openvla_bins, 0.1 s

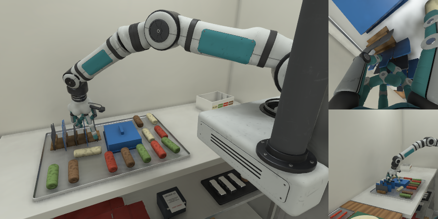R -373 61 921, -14 73 67, -91 16 -37, 21, tips 0 -18 147, 111 -36 130, 10 15 147, -11 15 147, 20 6 93. Base. Camera 1375, 0 -92 -39

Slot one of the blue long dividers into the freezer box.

128 128 128 128 128 128 17 128 136 128 128 128 128 125 124 128 131 124 128 128 128 128 128 128 128
